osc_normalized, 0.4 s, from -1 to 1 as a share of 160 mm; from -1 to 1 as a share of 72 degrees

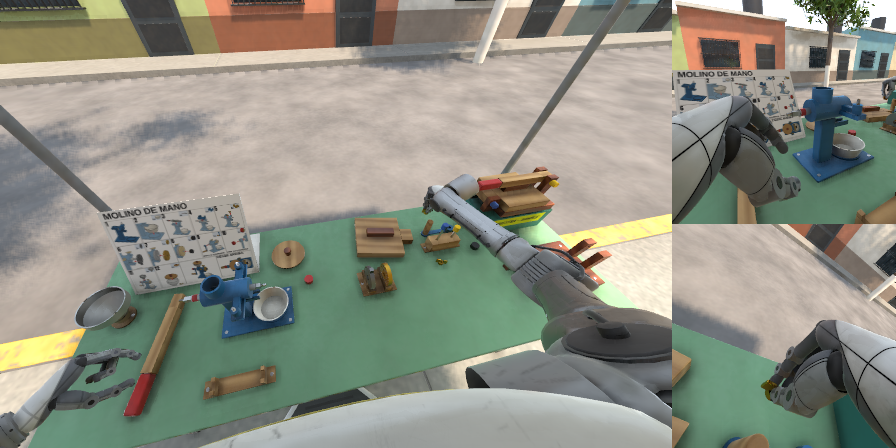R 706 -528 92, 2 2 -100, 97 -26 2, 1, tips 17 41 134, 25 56 135, 7 59 135, -11 45 64. L 305 422 162, 17 -67 -72, -93 13 -34, 20, tips 14 -25 134, 17 -76 135, 7 -47 80, -10 -43 71. Base. Head -12 49. Camera 130 -16 758, 64 -13 -75, -20 -98 0

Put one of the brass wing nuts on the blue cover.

[-0.105, 0.392, 0.422, 0.057, -0.026, 0.064, 0.99, 0.000, 0.000, 0.000, 0.000, 0.000, 0.000, 0.000, 0.000, 0.000, 0.000, 0.002, -0.008, -0.002, 0.000, 0.001, 0.000, 0.000, 0.000, 0.62, 0.000, 0.000, 0.000, 0.000, 0.000, 0.000, 0.000, 0.000, 0.000, 0.000, 0.000, 0.000, 0.000, 0.000, 0.000, 0.000, 0.000]
